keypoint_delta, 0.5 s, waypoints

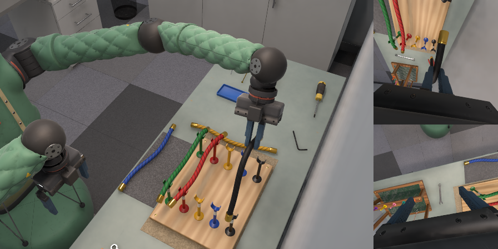R -313 809 493, 0 100 0, 49 0 87, 110. L 160 754 601, -12 90 -41, 89 -9 -45, 14. Camera 1097, -1 75 66, 100 2 0

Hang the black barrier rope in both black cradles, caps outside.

R501500501 L508500498488501507512499494
